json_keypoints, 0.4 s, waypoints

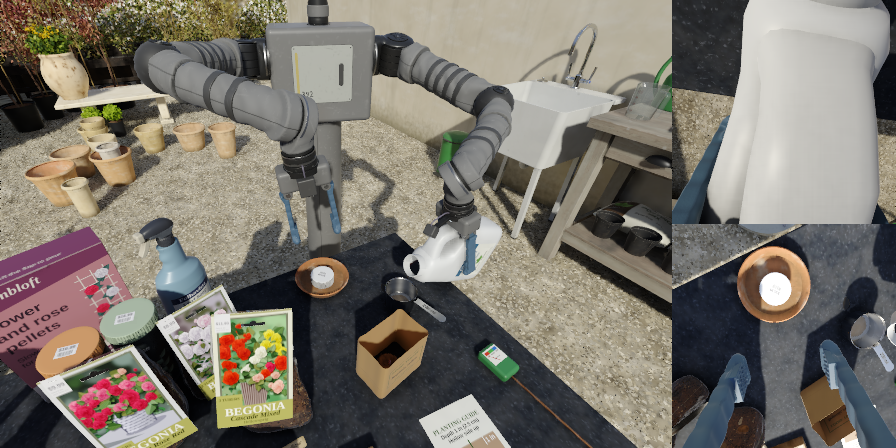R 596 -85 229, -2 13 -99, -7 99 14, 74. L 585 269 94, -7 19 -98, -95 -32 0, 89. Camera 1159 -130 658, -80 13 -59, 16 99 0
{"right": {"points": [598.3, -101.3, 347.9, 599.2, -131.4, 222.7, 592.5, -38.9, 235.4]}, "left": {"points": [593.7, 246.0, 211.1, 533.6, 251.5, 93.8, 637.2, 286.5, 93.3]}}

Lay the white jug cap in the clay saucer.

{"right": {"points": [598.1, -101.5, 348.1, 598.9, -131.6, 222.8, 592.3, -39.1, 235.6]}, "left": {"points": [594.2, 243.2, 215.3, 537.9, 252.8, 98.5, 632.6, 284.8, 98.3]}}
